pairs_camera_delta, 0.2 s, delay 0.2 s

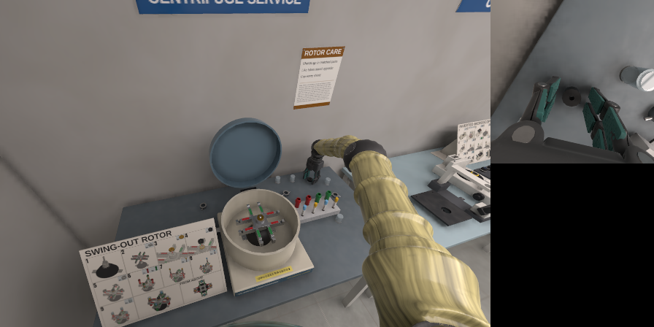R 407 91 1228, -1 78 62, 62 50 -61, 53. Base. Camera 854, 0 -79 -62

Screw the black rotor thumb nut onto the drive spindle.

position x=+0 y=+0 z=+0 rotation rx=+0.0 ry=+0.2 rz=-0.3 grip=-36 | base forward=+0 left=+0 turn_left=+0.0
